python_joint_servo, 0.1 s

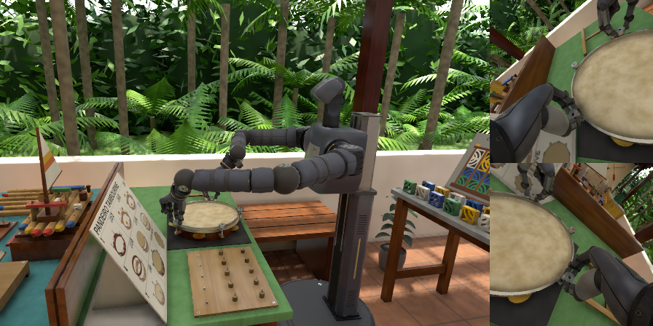R joints 84 28 -91 108 46 -78 78, 551 -29 66, 5 1 -100, 99 12 5, 15, tips 13 31 124, 23 62 125, 6 61 125, -10 42 56, -22 42 51. L joints 87 32 -91 49 123 -61 -58, 695 202 68, 2 -5 -100, -42 91 -6, 12, tips 23 -34 124, 23 -62 125, 5 -61 124, -10 -43 56, -22 -41 51. Torso joints 603. Base. Camera 652 1300 581, -17 -95 -26, -98 17 4
right.servo_j([1.474, 0.486, -1.582, 1.891, 0.796, -1.366, 1.369])
right.gripper.move(0.015)
right.move_thumb(0.013, 0.031, 0.124)
right.move_index(0.023, 0.062, 0.125)
right.move_middle(0.006, 0.061, 0.125)
right.move_ring(-0.010, 0.042, 0.056)
right.move_little(-0.022, 0.042, 0.051)
left.servo_j([1.515, 0.561, -1.596, 0.857, 2.153, -1.066, -1.011])
left.gripper.move(0.012)
left.move_thumb(0.023, -0.034, 0.124)
left.move_index(0.023, -0.062, 0.125)
left.move_middle(0.005, -0.061, 0.124)
left.move_ring(-0.010, -0.043, 0.056)
left.move_little(-0.022, -0.041, 0.051)
torso.move(0.603)
base.move(0.000, 0.000, 0.000)

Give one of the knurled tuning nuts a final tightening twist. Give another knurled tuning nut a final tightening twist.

right.servo_j([1.463, 0.430, -1.571, 1.867, 0.772, -1.511, 1.528])
right.gripper.move(0.000)
right.move_thumb(0.019, 0.059, 0.113)
right.move_index(0.022, 0.048, 0.120)
right.move_middle(0.005, 0.048, 0.120)
right.move_ring(-0.010, 0.043, 0.056)
left.servo_j([1.516, 0.555, -1.597, 0.850, 2.153, -1.073, -1.016])
left.gripper.move(0.000)
left.move_thumb(0.007, -0.058, 0.112)
left.move_index(0.021, -0.049, 0.120)
left.move_middle(0.006, -0.050, 0.119)
left.move_little(-0.021, -0.041, 0.051)
